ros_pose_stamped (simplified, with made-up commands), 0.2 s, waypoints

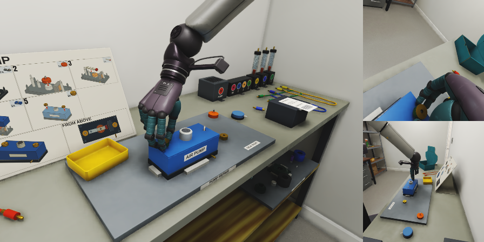R 483 286 98, 0 0 -100, -59 81 0, 23, tips 14 27 125, 24 65 126, 6 66 126, -10 41 61, -21 40 55. Camera 72 455 369, 80 -41 -45, -43 -90 5
pose: {position: {x: 0.4831, y: 0.2858, z: 0.0977}, orientation: {x: -0.311, y: 0.950, z: 0.000, w: 0.001}}
gripper: {position: 0.0233}
thumb: {thumb_x: 0.0142, thumb_y: 0.0273, thumb_z: 0.1249}
index: {index_x: 0.0237, index_y: 0.0653, index_z: 0.1256}
middle: {middle_x: 0.0059, middle_y: 0.0657, middle_z: 0.1258}
ring: {ring_x: -0.0102, ring_y: 0.0415, ring_z: 0.0609}
little: {little_x: -0.0211, little_y: 0.0403, little_z: 0.0554}

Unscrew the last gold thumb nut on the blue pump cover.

pose: {position: {x: 0.4824, y: 0.2857, z: 0.0990}, orientation: {x: 0.013, y: 1.000, z: 0.000, w: 0.000}}
gripper: {position: 0.0320}
thumb: {thumb_x: 0.0147, thumb_y: 0.0233, thumb_z: 0.1249}
index: {index_x: 0.0237, index_y: 0.0697, index_z: 0.1256}
middle: {middle_x: 0.0059, middle_y: 0.0697, middle_z: 0.1259}
ring: {ring_x: -0.0102, ring_y: 0.0415, ring_z: 0.0629}
little: {little_x: -0.0211, little_y: 0.0403, little_z: 0.0575}
